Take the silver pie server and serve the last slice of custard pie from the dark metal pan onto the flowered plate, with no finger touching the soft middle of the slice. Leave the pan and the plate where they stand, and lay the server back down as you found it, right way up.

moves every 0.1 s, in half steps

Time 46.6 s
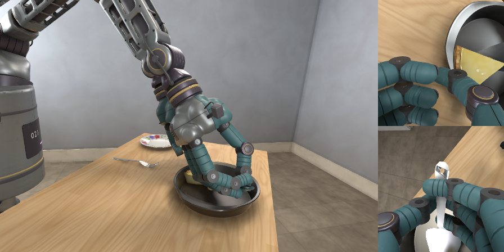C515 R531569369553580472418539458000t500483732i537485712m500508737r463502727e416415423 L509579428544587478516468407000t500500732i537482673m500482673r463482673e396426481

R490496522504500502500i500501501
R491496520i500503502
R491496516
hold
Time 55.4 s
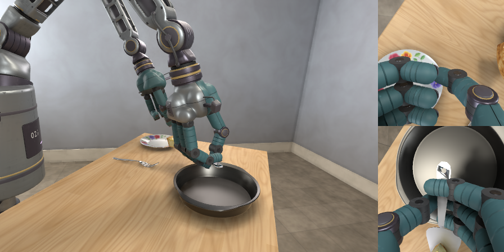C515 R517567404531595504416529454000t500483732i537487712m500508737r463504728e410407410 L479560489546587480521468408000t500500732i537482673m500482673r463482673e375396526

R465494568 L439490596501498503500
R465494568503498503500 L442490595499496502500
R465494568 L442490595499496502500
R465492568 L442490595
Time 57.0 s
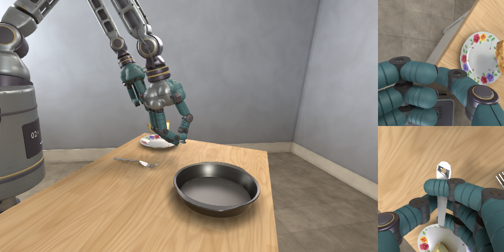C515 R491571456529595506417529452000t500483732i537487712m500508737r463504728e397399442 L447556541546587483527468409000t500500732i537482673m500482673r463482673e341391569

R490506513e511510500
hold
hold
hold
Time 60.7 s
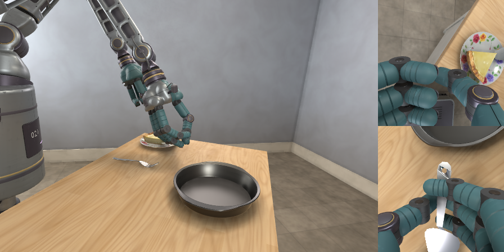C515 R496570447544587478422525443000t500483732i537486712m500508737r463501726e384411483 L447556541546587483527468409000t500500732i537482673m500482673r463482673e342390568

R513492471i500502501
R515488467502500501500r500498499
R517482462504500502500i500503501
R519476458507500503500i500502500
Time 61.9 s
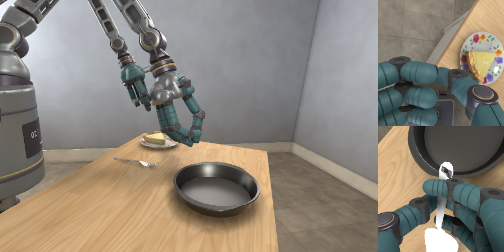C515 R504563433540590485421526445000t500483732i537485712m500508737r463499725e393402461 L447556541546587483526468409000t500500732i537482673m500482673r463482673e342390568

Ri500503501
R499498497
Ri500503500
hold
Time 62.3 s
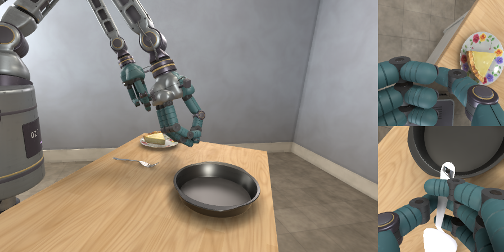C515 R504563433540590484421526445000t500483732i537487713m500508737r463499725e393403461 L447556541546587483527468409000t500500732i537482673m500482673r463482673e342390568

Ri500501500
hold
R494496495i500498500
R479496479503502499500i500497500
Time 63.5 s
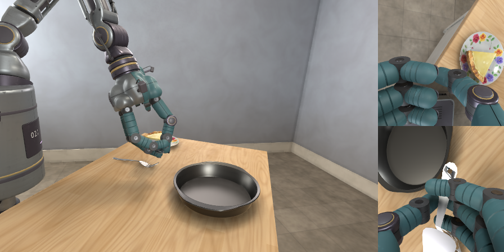C515 R478563406542590486417532455000t500483732i537490713m500508737r463499725e387388429 L447556541546587483526468409000t500500732i537482673m500482673r463482673e342390568

R427504423506508501500i500501500
R427504423506508501500i500497500e484488418
R426504425504510500500i500493500e481492421
R425506427504510500500i500493500e478494413
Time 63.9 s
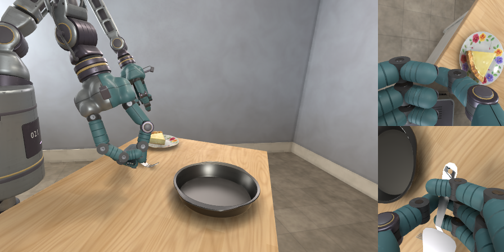C515 R465565392543589488416535460000t500483732i537490713m500508737r463499725e382384408 L447556541546587483526468409000t500500732i537482673m500482673r463482673e342390568

R426506425504508500500i500493500
R428508426506508501500
R430510427504508502500i500499500
R437520436503510503500i500503499
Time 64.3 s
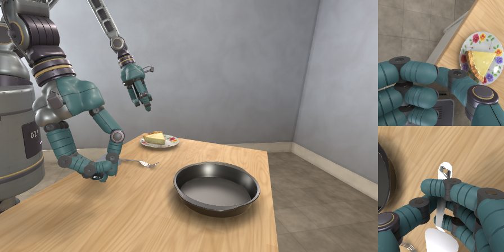C515 R447567374544589488413538467000t500483732i537482713m500508737r463499725e375383388 L447556541546587483527468409000t500500732i537482673m500482673r463482673e342391568

R449528448501510503500
R468540468498510504500
R484546486494508504500i500504501e571534528
R495540498491508509500i500506502
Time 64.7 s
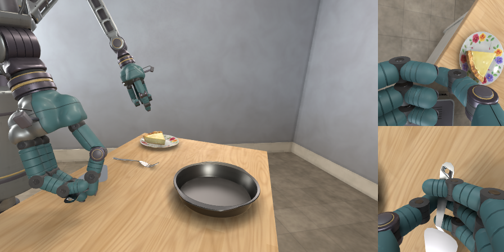C515 R440576366541590484411536473000t500483732i537485712m500508737r463499725e382388384 L447556541546587483527468409000t500500732i537482673m500482673r463482673e342391568

R499530502493506516500i500507503
R499520502494502524500i500506504
R499514502492500527500i500502503
R504508502494500524500i500497501
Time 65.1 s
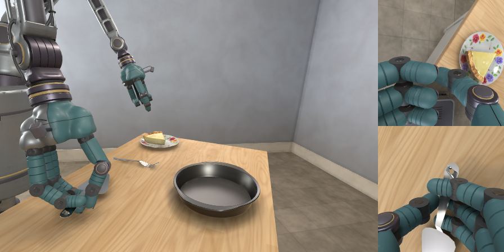C515 R439582365527594479406521473000t500483732i537492715m500508737r463499725e393392399 L447556541546587483527468409000t500500732i537482673m500482673r463482673e342390568

R505504504494500517500i500492498
R502500501496500509500i500490495
Ri500490493
Ri500498497
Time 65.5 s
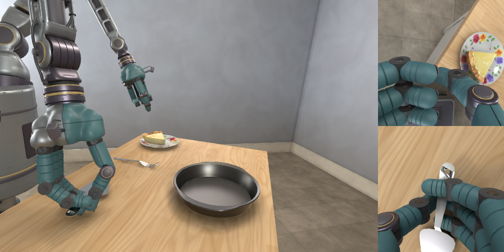C515 R440583365519595477405513473000t500483732i537482711m500508737r463498725e396394409 L447556541546587483527468409000t500500732i537482673m500482673r463482673e342390568

Ri500504501
R497498501t500487499i500506503m500507499r500512506
Rr500515507
Rt500487500i500502501m500507500r500516507
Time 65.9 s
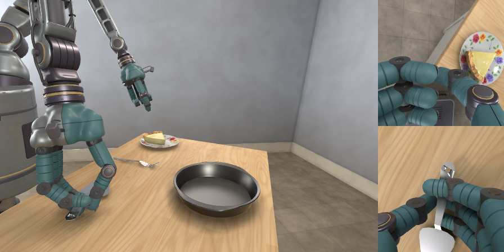C515 R440583366519595477405513473009t500475732i537485712m500512736r463507729e397394410 L447556541546587483527468409000t500500732i537482673m500482673r463482673e342390568

Rm500507499r500515506
Rt500497500m500507499r500513503
Rm500507499r500512502
Rm500507499r500511501
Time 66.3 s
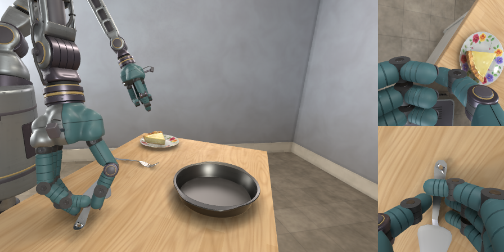C515 R440583366519595477405513473023t500469732i537486712m500520736r463521733e397394410 L447556541546587483527468409000t500500732i537482673m500482673r463482673e342390568

Rm500507499r500512502
Rm500508499r500513502
Rm500507500r500515503
Rr500515504
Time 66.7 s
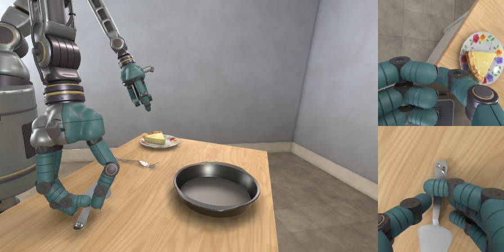C515 R440583366519595477405513473032t500469732i537486712m500529734r463529733e396394410 L447556541546587483527468409000t500500732i537482673m500482673r463482673e342390568

Rr500511503
Rr500506503
Rr500502503
Rr500498502
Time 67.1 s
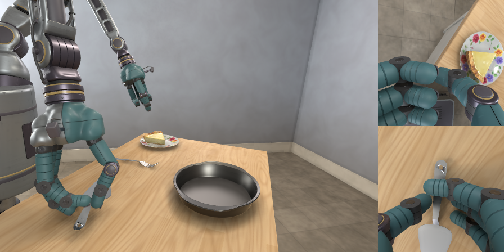C515 R440582366519596477405513473033t500469732i537486712m500531735r463529734e396394410 L447556541546587483527468409000t500500732i537482673m500482673r463482673e342390568

Rr500496502
R500502500498500499500
hold
R502502501r500501501
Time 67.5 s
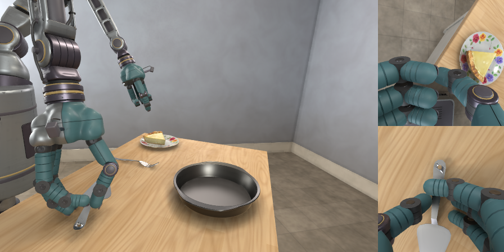C515 R439582366518596477405512473033t500469732i537486712m500531735r463526735e396394410 L447556541546587483527468409000t500500732i537482673m500482673r463482673e342390568

Rr500503500
Rr500505500
Rr500507499
R500498500t500499500i500542522m500499500r500503500
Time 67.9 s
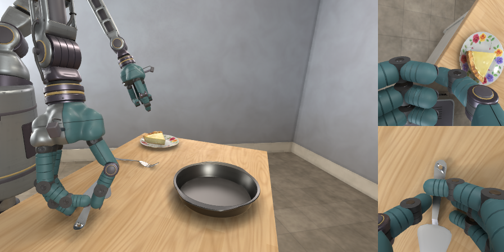C515 R440583366519596477405512473033t500469732i537487713m500531735r463529734e396394410 L447556541546587483527468409000t500500732i537482673m500482673r463482673e342391568

R498488499t500493500i500539520m500505500r500509501
R498474499t500487500i500545516m500511500r500515501
R497464501500500500500t500483500i500528505m500516500r500517500
R497458501502500501500t500481500i500528503m500518500r500517500
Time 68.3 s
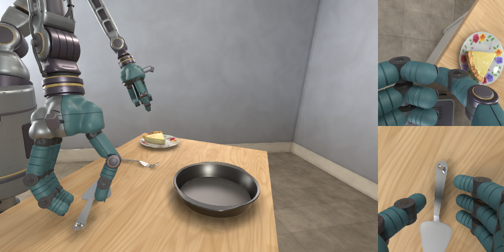C515 R440577366519596477405512473059t500456732i537537734m500543735r463544735e393391412 L447556541546587483527468409000t500500732i537482673m500482673r463482673e342390568

R498444499505500504500t500481500i500524501m500518500r500516500
R499430497507500508500t500481500i500522500m500518500r500517500
R502418496509498509500t500481500i500520500m500518500r500518500
R502418496511498509500t500481500i500519500m500518500r500518500e445468495
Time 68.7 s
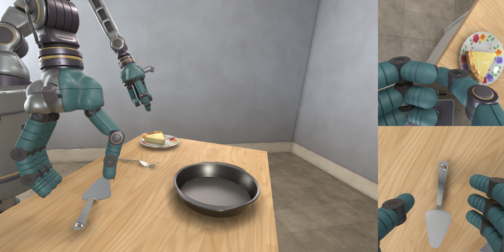C515 R440562366514598484404510472102t500434732i537564735m500564735r463565735e381383413 L447556541546587483526468409000t500500732i537482673m500482673r463482673e342391568

R499430497509500509500t500485500i500514500m500514500r500513500
R500446496506500507500
R501470498503500503500
hold
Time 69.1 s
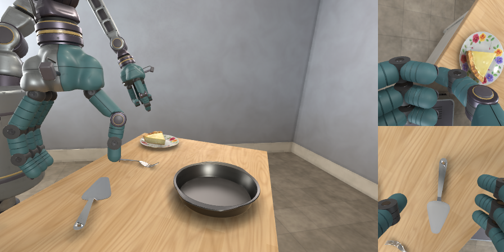C515 R440553366511599489404507473124t500423732i537575735m500575735r463574735e372378411 L447556541546587483526468409000t500500732i537482673m500482673r463482673e342391568

Rr500501500
R498496499
hold
hold
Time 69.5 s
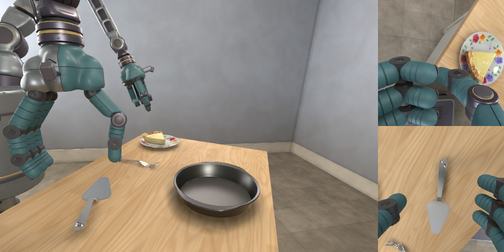C515 R440553365511599488404507473125t500422732i537575735m500575735r463575735e373378411 L447556541546587483526468409000t500500732i537482673m500482673r463482673e342391568

hold
R498496504
hold
hold
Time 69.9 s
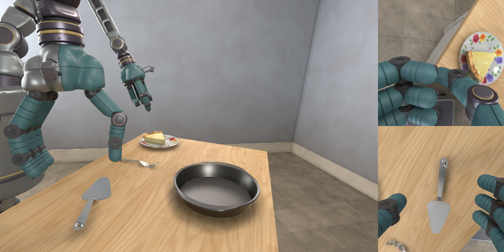C515 R440553366511599488404507473125t500422732i537575735m500575735r463575735e373378411 L447556541546587483527468409000t500500732i537482673m500482673r463482673e342391568

hold
hold
hold
hold
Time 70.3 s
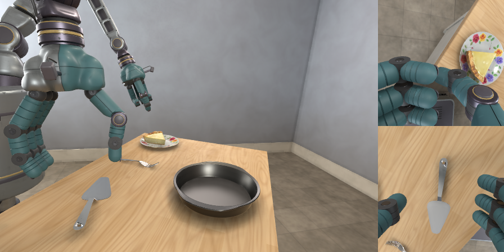C515 R440553366511599488404507473125t500422732i537575735m500575735r463575735e373378411 L447556541546587483527468409000t500500732i537482673m500482673r463482673e342391568

hold
hold
hold
hold
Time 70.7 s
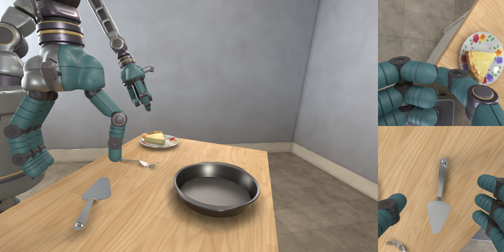C515 R440553366511599488404507473125t500422732i537575735m500575735r463575735e373378411 L447556541546587483527468409000t500500732i537482673m500482673r463482673e342391568

done
